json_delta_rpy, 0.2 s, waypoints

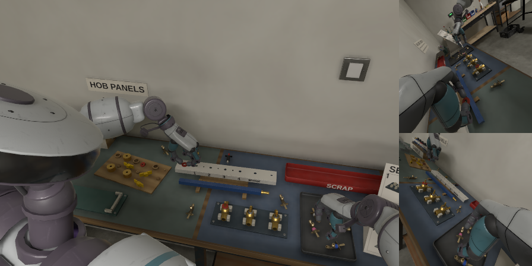R 689 -323 97, 3 12 -99, 70 70 11, 28, tips 21 24 153, 22 91 155, 9 54 93. L 664 205 124, 0 1 -100, -28 96 1, 6, tips 24 -38 134, 27 -73 136, 8 -55 79. Base. Camera -62 -386 954, 66 47 -59, 56 -83 -3

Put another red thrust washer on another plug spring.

{"right": {"position": {"x": 0.1, "y": -0.6, "z": 0.6}, "rotation": {"roll": -0.2, "pitch": 0.3, "yaw": -0.8}, "grip": 0.23, "thumb": {"thumb_x": 0.1, "thumb_y": 0.8, "thumb_z": -0.5}, "index": {"index_x": -0.2, "index_y": -0.7, "index_z": -0.1}, "middle": {"middle_x": 0.0, "middle_y": -0.8, "middle_z": -0.6}}, "left": {"position": {"x": 1.3, "y": -108.2, "z": 0.0}, "rotation": {"roll": -0.3, "pitch": -0.5, "yaw": 5.2}, "grip": 0.00, "thumb": {"thumb_x": 0.6, "thumb_y": -8.5, "thumb_z": -4.0}, "index": {"index_x": 2.0, "index_y": 8.5, "index_z": -4.0}, "middle": {"middle_x": 0.0, "middle_y": 0.0, "middle_z": -0.1}}, "base": {"forward": 0.0, "left": 0.1, "turn_left": 0.0}}
